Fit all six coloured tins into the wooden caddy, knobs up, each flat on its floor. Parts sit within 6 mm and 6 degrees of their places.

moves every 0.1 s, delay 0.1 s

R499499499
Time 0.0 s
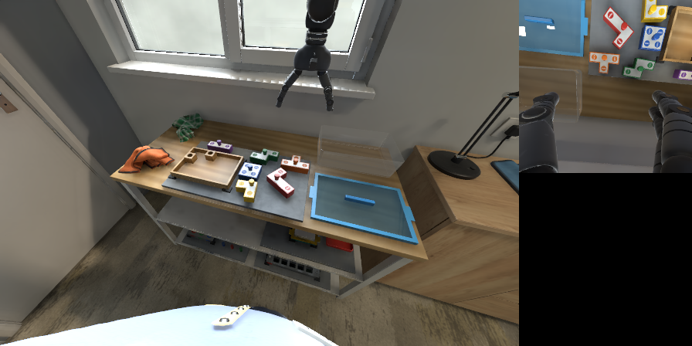C546 R546567403500600500403500526152t500408677i515590678m485590678e608462312

R499499499 B500500506
B500500521
B500500537
B500500549
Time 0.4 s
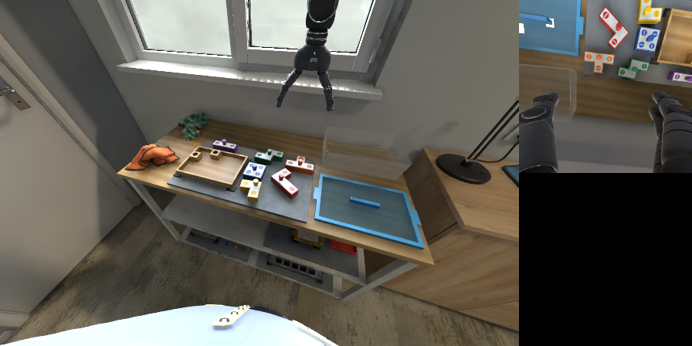C546 R546567403499600500403499526152t500408677i515590678m485590678e610462311

B500500553
B500500547
B500500535
B500500517
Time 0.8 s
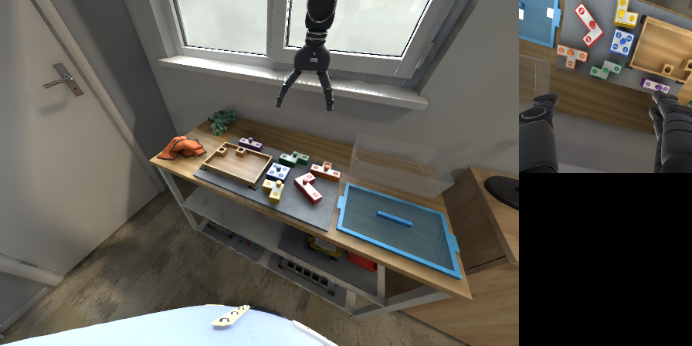C546 R546567403500600499403500526152t500408677i515590678m485590678e610462311

hold
hold
hold
hold
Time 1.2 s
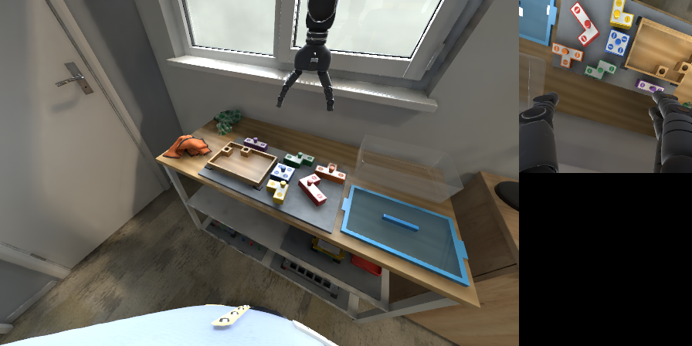C546 R546567403500600500403500526152t500408677i515590678m485590678e608462312

R499499496500497500500t500507500i500493500m500493500
R500499493500495500500t500512500i500488500m500488500
R500498492500495500500t500511500i500489500m500489500
R500498492500494500500t500509499i500490499m500490499
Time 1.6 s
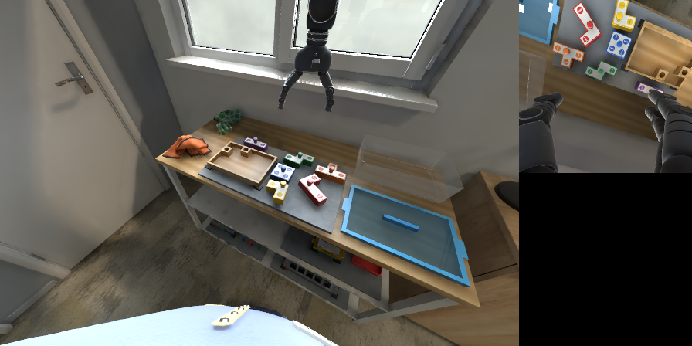C546 R546567401500600499402500521141t500417677i515581679m485581679e609462311

R500501490500491500500t500507500i500489500m500489500
R500504487500488500500t500506500i500489500m500489500
R501505484500487500500t500506500i500488500m500488500
R501506482500486500500t500507500i500489500m500489500
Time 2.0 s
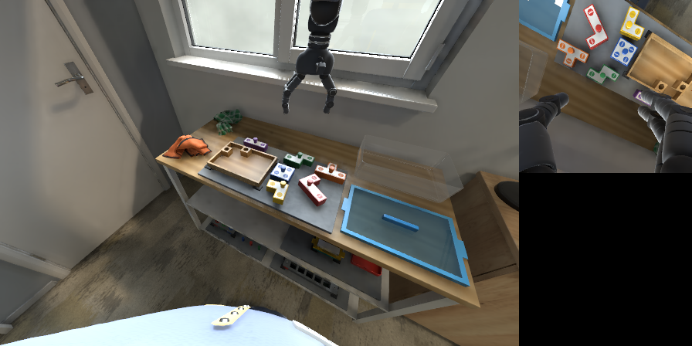C546 R547569396500600500400500506120t500426677i515568678m485568678e612461309

R501508481500484500500t500507500i500489500m500489500e509497492
R501509481500483500500t500508500i500488500m500488500
R501510479500482500500t500508500i500488500m500488500
R502511478500481500500t500509500i500488500m500488500
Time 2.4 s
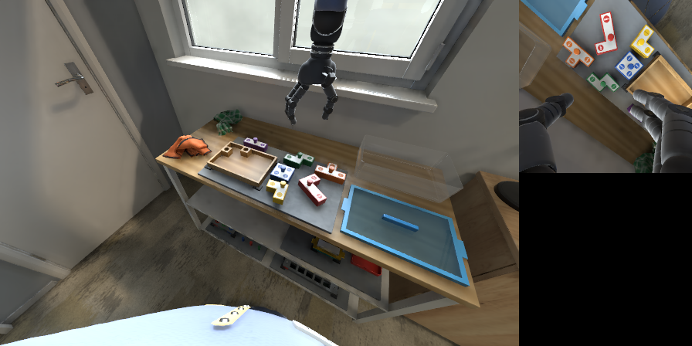C546 R548573388500600500402500480098t500435677i515555678m485555678e616459305

R502511477500481500500t500509500i500488500m500488500
R502511477500481500500t500509500i500489500m500489500
R501512477500480500500t500509500i500495500m500495500e509499492
R502512477500480500500t500509500i500495500m500495500
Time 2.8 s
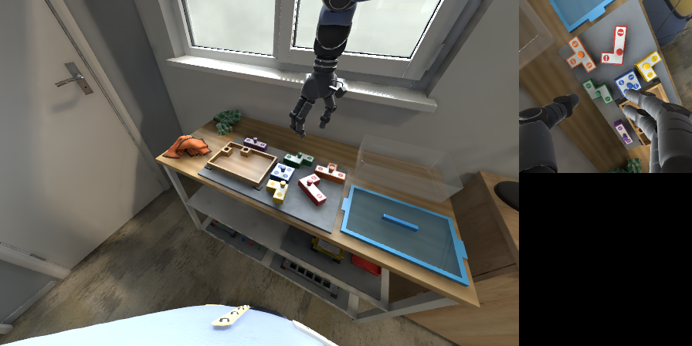C546 R549579378500600500412500452074t500445677i515541678m485541678e622459301

R502512477500481500500t500511500
R502512477500481500500t500507500i500499500m500499500
R501512479500482500500t500503499i500496499m500496499
R501512481499484500500t500503500i500499500m500499500
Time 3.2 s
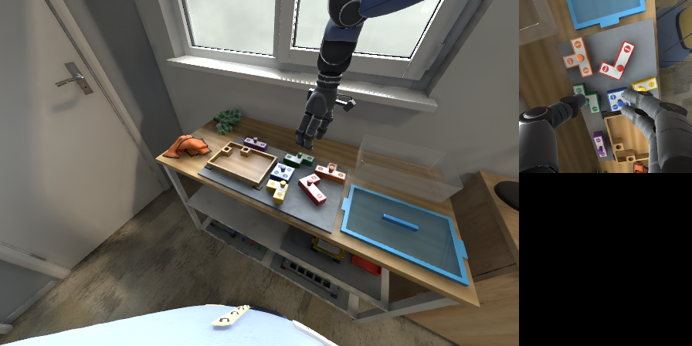C546 R550585368500600501431501428061t500456677i515539678m485539678e626458297

R501512482499485500500t500503499i500498499m500498499e505501497
R501512483500486500500t500508499i500496499m500496499
R501511485500487500500t500501500i500499500m500499500
R501512487500489500500t500501501i500502501m500502501
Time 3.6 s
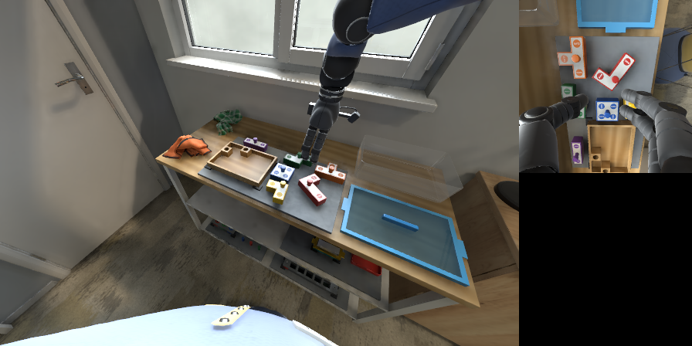C546 R551591361500600500449500414052t500461676i515535677m485535677e629459296

R501512489500491500500t500499501i500503501m500503501
R500512490500492500500
R499511491500492500500
R499510492500493500500
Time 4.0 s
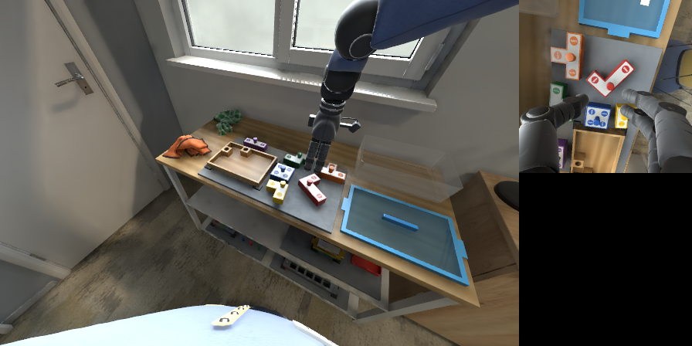C546 R552597356500600500462500407055t500460677i515538678m485538678e631461296

R500508494500496500500
R500506495500497499500e500502502
R499506496e499501502
R498505497500498500500e501503503
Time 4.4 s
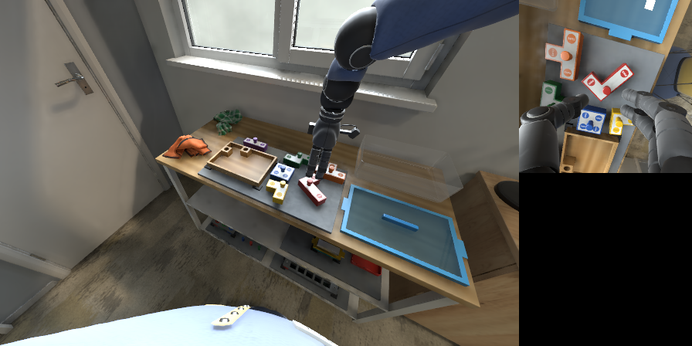C546 R552600354500600500468500405055t500460677i515538678m485538678e631462297

R499504498
R500502499
hold
R499499500
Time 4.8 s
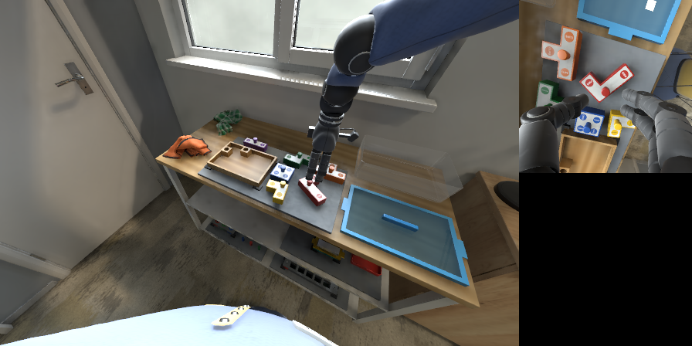C546 R552602353500600500470500405055t500460677i515538678m485538678e631463298

hold
hold
R499499499
hold
R498498499
R497498499
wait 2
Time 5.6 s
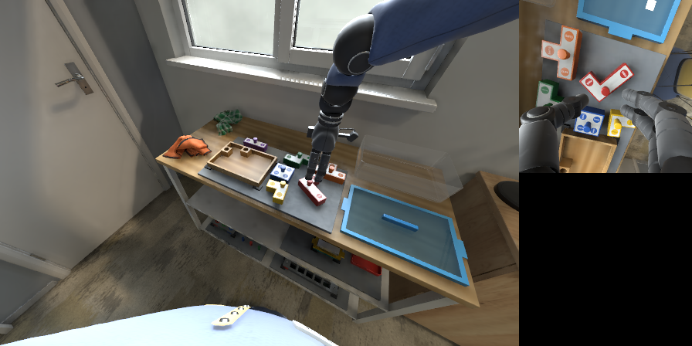C546 R552602353500600500470500405055t500460677i515538678m485538678e631463298

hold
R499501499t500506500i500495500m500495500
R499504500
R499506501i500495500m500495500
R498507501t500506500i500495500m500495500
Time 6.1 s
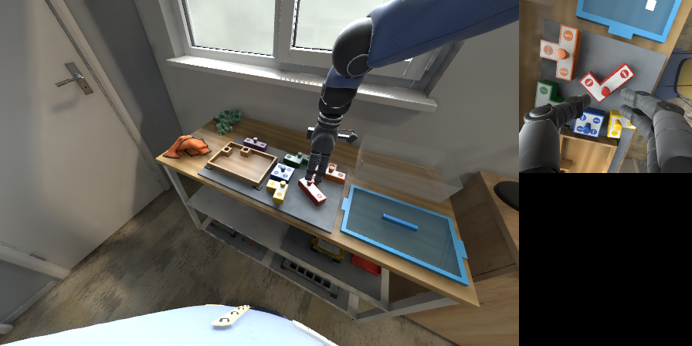C546 R552604354500600500470500405047t500465677i515534678m485534678e631463299

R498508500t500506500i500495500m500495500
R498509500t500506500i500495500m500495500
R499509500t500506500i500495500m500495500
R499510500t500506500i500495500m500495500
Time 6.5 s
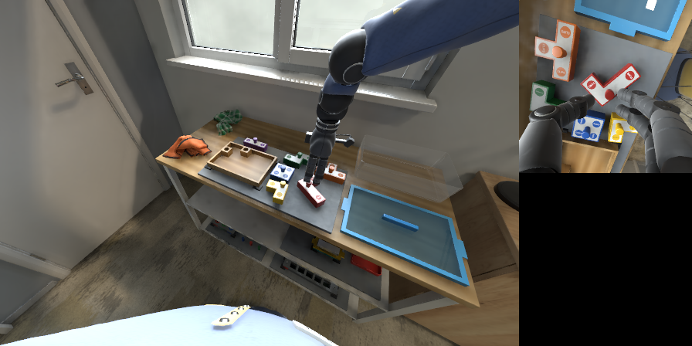C546 R551608354500600500470500405035t500471677i515528678m485528678e631466302

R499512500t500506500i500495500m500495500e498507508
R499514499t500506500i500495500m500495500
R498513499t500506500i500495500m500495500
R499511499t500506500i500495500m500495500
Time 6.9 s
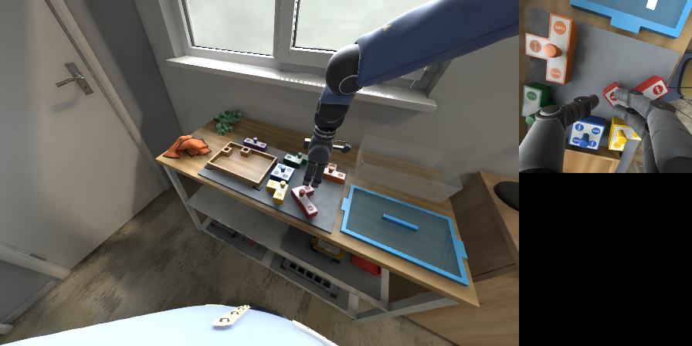C546 R551614354500600500470500405022t500478677i515523678m485523678e630469305

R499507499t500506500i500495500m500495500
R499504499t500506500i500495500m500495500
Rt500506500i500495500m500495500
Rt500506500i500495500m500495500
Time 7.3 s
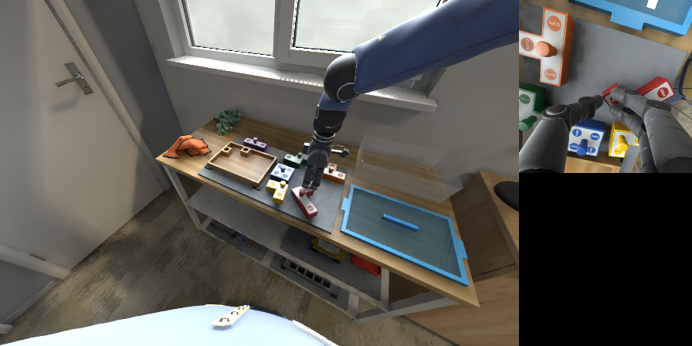C546 R551618354500600500470500405009t500486677i515517678m485517678e630471307

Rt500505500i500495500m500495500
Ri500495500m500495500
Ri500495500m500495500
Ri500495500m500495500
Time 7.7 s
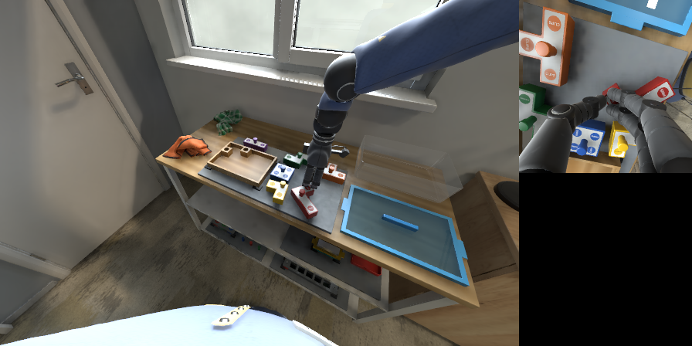C546 R551618354500600500470500405000t500491677i515512678m485512678e630471307

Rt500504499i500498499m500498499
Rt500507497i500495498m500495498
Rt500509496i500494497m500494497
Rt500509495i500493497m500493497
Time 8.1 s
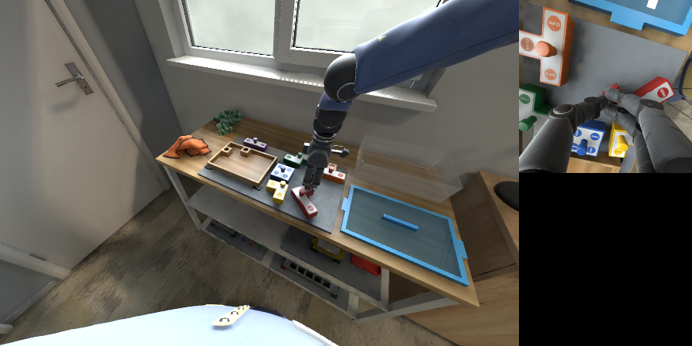C546 R551618354500600500470500405000t500495676i515508677m485508677e630471307

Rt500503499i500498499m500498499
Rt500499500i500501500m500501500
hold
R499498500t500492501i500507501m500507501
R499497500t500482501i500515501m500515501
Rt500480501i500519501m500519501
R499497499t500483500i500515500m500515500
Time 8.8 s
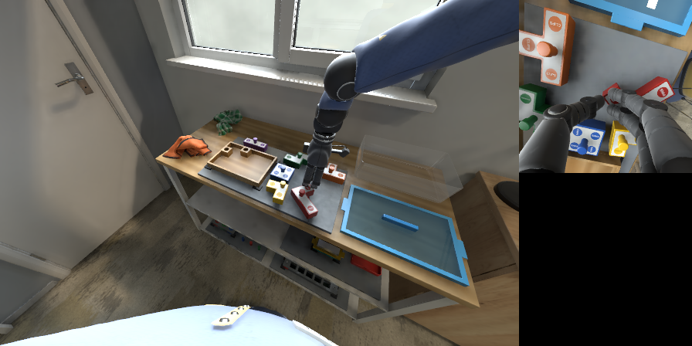C546 R551617354500600500470500405011t500483677i515516678m485516678e630471307

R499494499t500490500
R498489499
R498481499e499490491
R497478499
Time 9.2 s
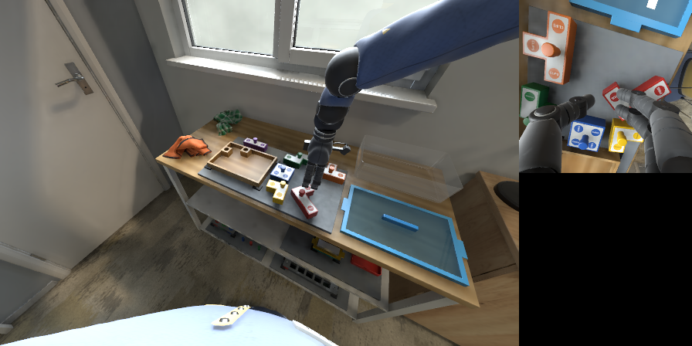C546 R551614354500600500470500405035t500470677i515528678m485528678e631470305

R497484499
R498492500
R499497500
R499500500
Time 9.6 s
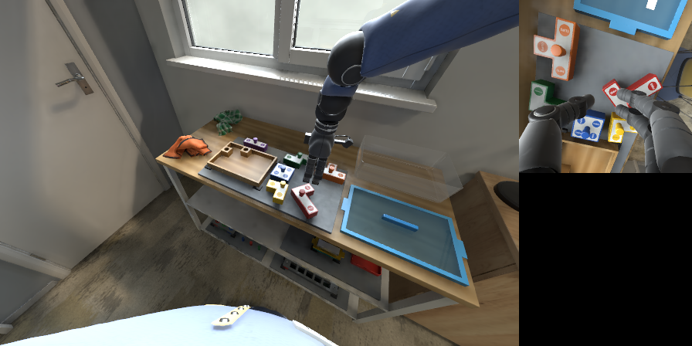C546 R551608354500600500470500405036t500470677i515528678m485528678e630466302

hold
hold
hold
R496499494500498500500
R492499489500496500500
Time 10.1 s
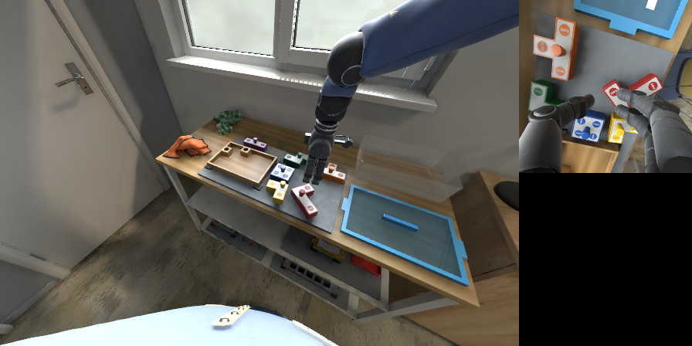C546 R551609354500600500470500405036t500470677i515528678m485528678e630466302

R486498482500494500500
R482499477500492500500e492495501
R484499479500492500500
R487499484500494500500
